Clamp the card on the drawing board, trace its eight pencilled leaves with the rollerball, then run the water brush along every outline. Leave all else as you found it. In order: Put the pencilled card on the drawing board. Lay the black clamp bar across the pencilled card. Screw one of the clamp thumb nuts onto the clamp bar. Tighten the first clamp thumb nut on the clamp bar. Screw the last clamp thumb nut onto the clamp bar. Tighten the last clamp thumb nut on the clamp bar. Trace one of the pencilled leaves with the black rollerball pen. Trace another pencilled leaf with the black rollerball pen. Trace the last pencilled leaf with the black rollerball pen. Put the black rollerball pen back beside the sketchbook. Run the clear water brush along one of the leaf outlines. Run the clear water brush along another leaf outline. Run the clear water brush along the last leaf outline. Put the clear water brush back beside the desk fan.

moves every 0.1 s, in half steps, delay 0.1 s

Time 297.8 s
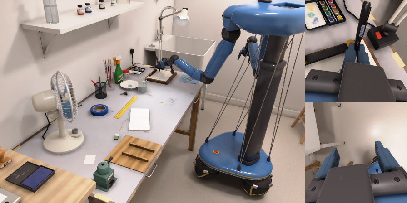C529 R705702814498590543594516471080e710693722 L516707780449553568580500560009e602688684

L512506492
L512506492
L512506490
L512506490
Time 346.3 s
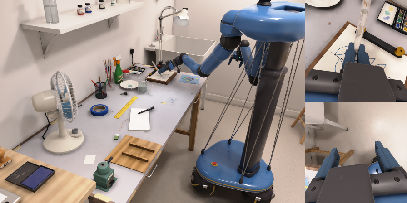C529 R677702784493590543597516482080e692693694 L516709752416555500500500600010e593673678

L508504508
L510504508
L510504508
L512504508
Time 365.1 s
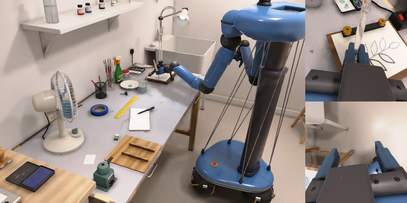C529 R677702784493590543597516482080e692693694 L513708748449552568580500560010e594688647

L467502543
L479504527
L494504506
L500504498
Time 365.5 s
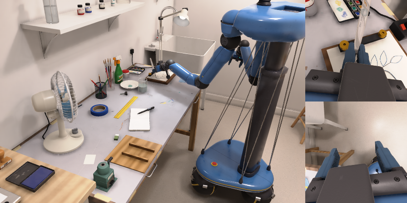C529 R677702785493590543597516482080e692693694 L506708757449552568580500560010e587684655

L502504498
L506504498
L510504496
L512504496
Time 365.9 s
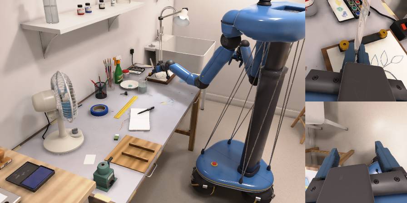C529 R677702784493590543597516482080e692693694 L506709756448552568580500560010e588684655

L512504494
L512504494
L512504494
L514504492
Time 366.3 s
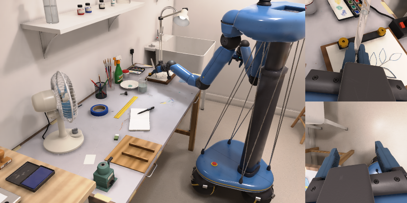C529 R677702784493590543597516482080e692693694 L508709755448552568580500561010e589685654

L514504492
L512504492
L512504492
L512504490
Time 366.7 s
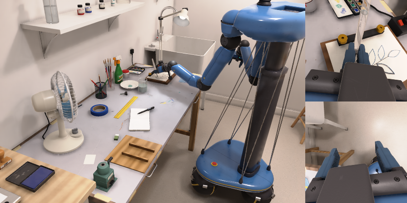C529 R677702784493590543597516482080e692693694 L511709754448552568580500561010e591686652

L512504490
L510504488
L508504488
L508504488
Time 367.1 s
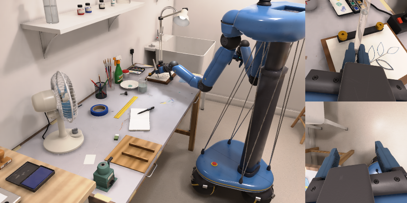C529 R677702784493590543597516482080e692693694 L512709752448552568580500560010e593687650

L506504486
L504504486
L504504486
L502504486
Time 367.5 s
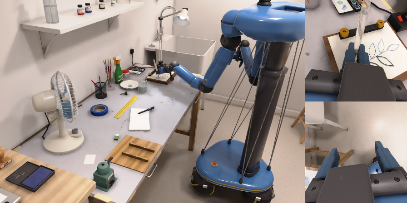C529 R677702784493590543597516482080e692693694 L513709750448552568580500560010e594688648

L502504486
L500504486
L500504486
L500498490
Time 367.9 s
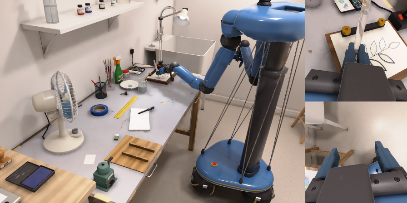C529 R677702784493590543597516482080e692693694 L514709747448552568580500560010e595689646

L500494496
L498492512
L495494528
L491496542
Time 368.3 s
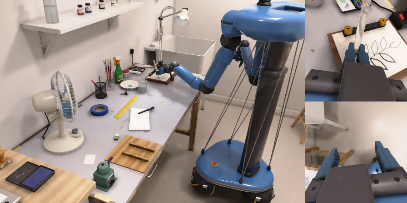C529 R677702784493590543597516482080e692693694 L513708747449552568580500560010e595688646

L488496550
L488498554
L490500552
L491500544
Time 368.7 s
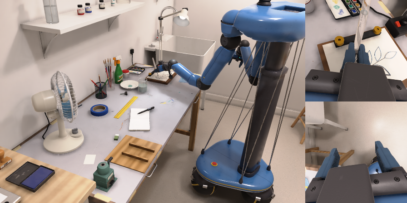C529 R677702784493590543597516482080e692693694 L511707758449552568580500560010e590685655

L493500534
L496500516
hold
hold
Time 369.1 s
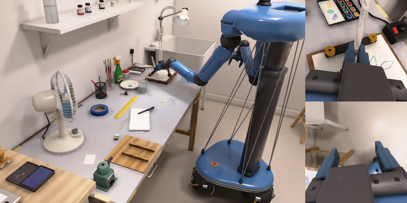C529 R677702784493590543597516482080e692693694 L509708765448552568580500560010e587681661

L500498500
hold
L500502500
L498506498
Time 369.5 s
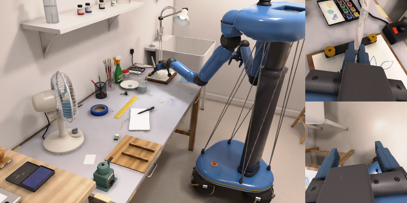C529 R677702784493590543597516482080e692693694 L509708765449552568580500560010e587681661

L498506498
L500504498
L502502494
L502504490
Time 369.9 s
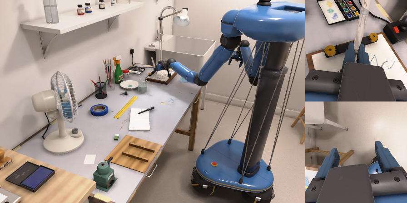C529 R677702784493590543597516482080e692693694 L509709765449552568580500560010e587681661

L502504488
L502504486
L502504486
L504504486
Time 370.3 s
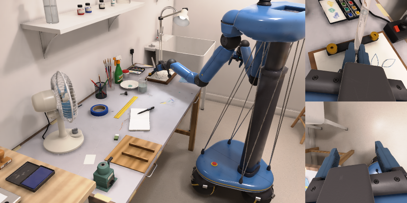C529 R677702784493590543597516482080e692693694 L509709763448552568580500560010e587682659

L504504486
L504504486
L506504486
L506504486
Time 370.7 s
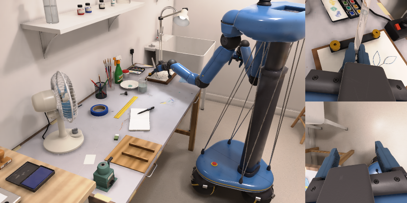C529 R677702784493590543597516482080e692693694 L510709760448552568580500560010e589683657

L508504486
L508504488
L508504488
L510504488
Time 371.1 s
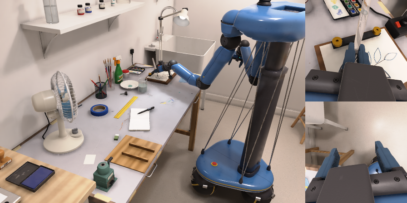C529 R677702784493590543597516482080e692693694 L511709758448551568580500560010e590685654

L512504490
L512504492
L512504492
L514504494
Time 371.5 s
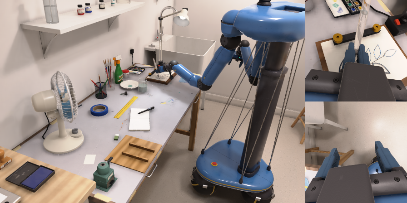C529 R677702784493590543597516482080e692693694 L513709756448552568580500561010e592686652

L514504494
L514504496
L514504496
L514502496
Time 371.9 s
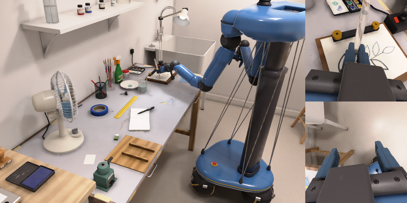C529 R677702784493590543597516482080e692693694 L515709755448552568580500561010e593687651

L510498498
L502494500
L492492512
L483492525
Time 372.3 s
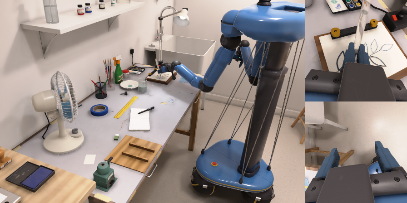C529 R677702784493590543597516482080e692693694 L517708754449552568580500560010e594687650

L475496535
L471498539
L473500535
L479500527
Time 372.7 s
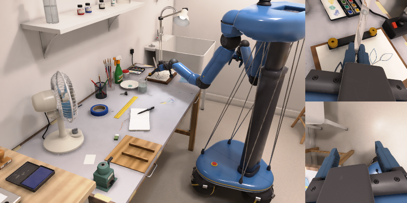C529 R677702784493590543597516482080e692693694 L512707761449552568580500560010e589683657

L490502514
L498504504
L500506500
L502506498
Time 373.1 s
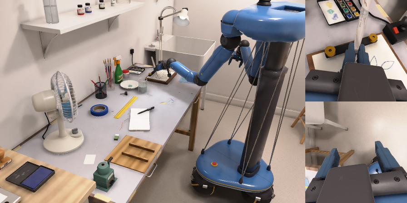C529 R677702784493590543597516482080e692693694 L509708765449552568580500560010e587681661

L506504498
L510504496
L512504494
L512504492
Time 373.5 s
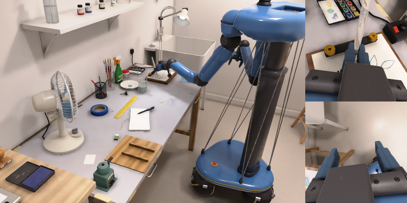C529 R677702784493590543597516482080e692693694 L510709765448552568580500561010e587681660

L512504492
L512504492
L514504492
L514504492
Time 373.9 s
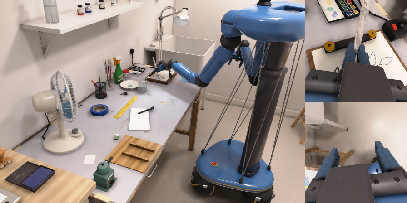C529 R677702784493590543597516482080e692693694 L512709763448552568580500561010e589683658

L512504492
L512504492
L512504490
L512504488
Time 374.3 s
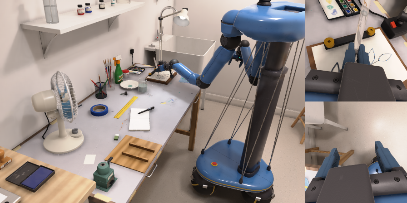C529 R677702784493590543597516482080e692693694 L514709762448552568580500561010e590684657

L510504488
L508504488
L506504486
L506504486
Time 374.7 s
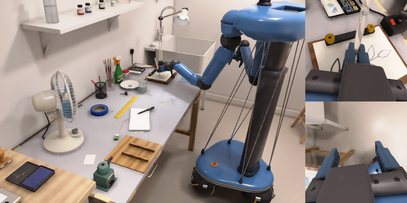C529 R677702784493590543597516482080e692693694 L516709759448552568580500560010e592685654

L506504486
L504504486
L502504486
L502504486
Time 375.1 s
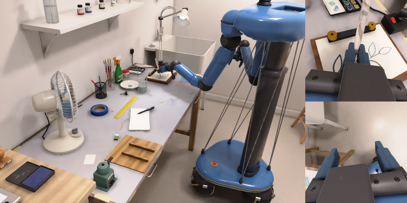C529 R677702784493590543597516482080e692693694 L517709757448552568580500560010e593686652

L500504486
L500502486
L500498490
L500494496
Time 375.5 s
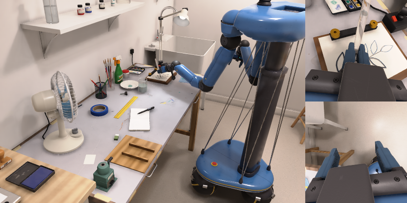C529 R677702784493590543597516482080e692693694 L517709754449552568580500560010e594687650

L496492512
L495492528
L491496542
L490498552
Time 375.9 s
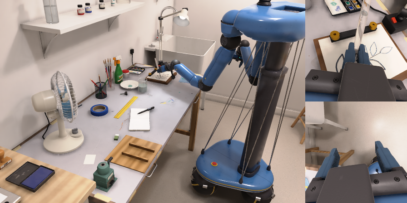C529 R677702784493590543597516482080e692693694 L516708757448552568580500560010e593686653

L490498554
L490498552
L489500542
L493500532
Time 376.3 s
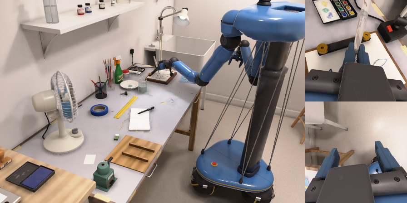C529 R677702784493590543597516482080e692693694 L513707768448552568580500560010e588681662

L499500518
hold
hold
hold
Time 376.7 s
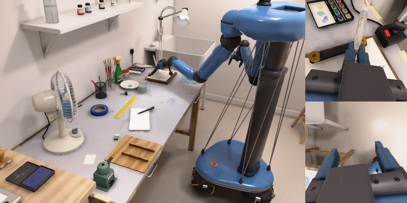C529 R677702784493590543597516482080e692693694 L512708773449552568580500560010e586678666

L498502498
L498506500
L500506500
L502504498
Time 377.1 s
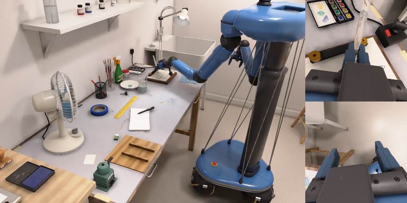C529 R677702784493590543597516482080e692693694 L512708773449552568580500560010e586678666

L502504494
L502504490
L502504488
L502504486
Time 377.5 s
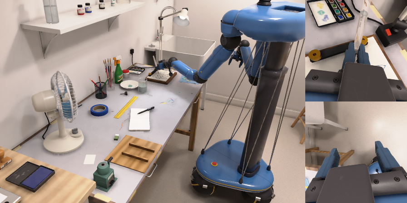C529 R677702784493590543597516482080e692693694 L512709772448552568580500560010e587679665

L502504486
L502504486
L502504486
L502504486
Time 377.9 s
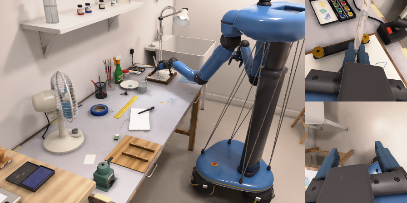C529 R677702784493590543597516482080e692693694 L513709770448552568580500560010e587680663

L504504486
L504504486
L506504486
L506504486
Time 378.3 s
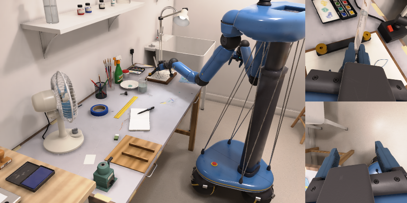C529 R677702784493590543597516482080e692693694 L513709767448551568580500560010e588681661

L508504486
L510504488
L510504490
L510504490
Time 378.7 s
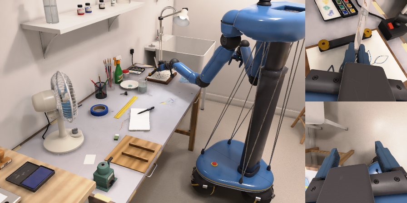C529 R677702784493590543597516482080e692693694 L515709765448552568580500560010e590683659

L512504492
L512504494
L512504494
L512504494
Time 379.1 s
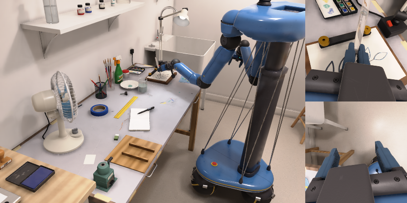C529 R677702784493590543597516482080e692693694 L517709763448552568580500560010e591684657

L514504494
L514502496
L508498498
L502494502
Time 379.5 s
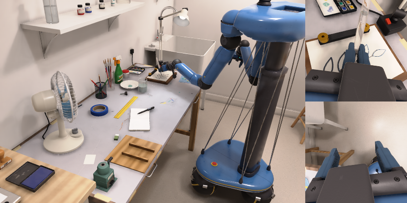C529 R677702784493590543597516482080e692693694 L519709762448552568580500561010e593685656

L487490520
L473492541
L467498549
L469502545
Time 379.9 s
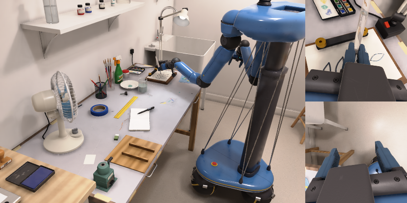C529 R677702784493590543597516482080e692693694 L517707767449552568580500560010e590682660

L481502527
L494504506
L500504498
L502504498
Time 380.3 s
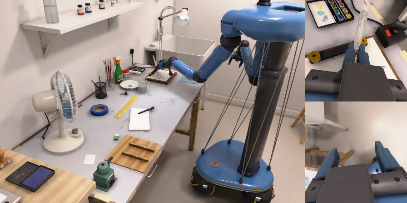C529 R677702785493590543597516482080e692693694 L512708773449552568580500560010e586678666

L506504498
L510504496
L512504494
L512504492
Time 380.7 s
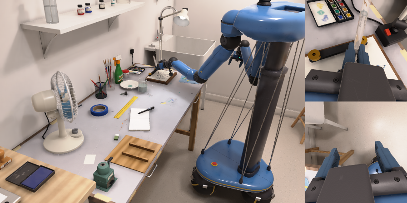C529 R677702784493590543597516482080e692693694 L513709773448552568580500560010e587679665

L512504492
L512504492
L510504492
L510504492
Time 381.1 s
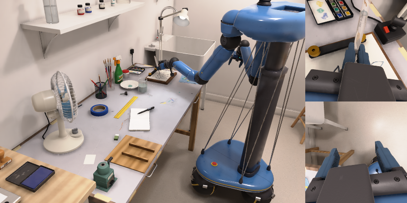C529 R677702784493590543597516482080e692693694 L515709771448552568580500560010e588680664

L512504490
L512504490
L510504490
L510504488
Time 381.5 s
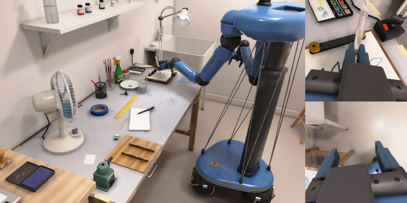C529 R677702784493590543597516482080e692693694 L517709770448552568580500560010e590681662

L508504488
L508504488
L506504486
L504504486
